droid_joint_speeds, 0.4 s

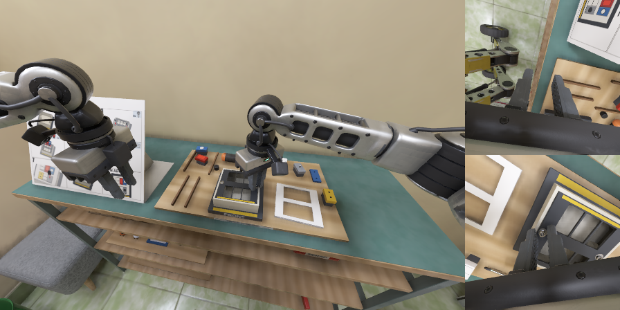R joints 86 14 -84 92 -94 95 38, 428 -2 874, 0 0 -100, -63 78 0, 15. L joints 111 77 -95 131 -76 99 -36, 311 288 942, 0 1 -100, 100 -1 0, 28. Torso joints 319. Base. Camera 125 14 1206, 78 13 -61, 17 -99 0

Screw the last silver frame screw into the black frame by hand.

[0.03, 0.00, -0.03, -0.02, 0.04, -0.02, -2.26, 0.87, 0.00, 0.00, 0.00, 0.00, 0.00, 0.00, 0.00, 0.75, 0.000, 0.000, 0.000, 0.000]
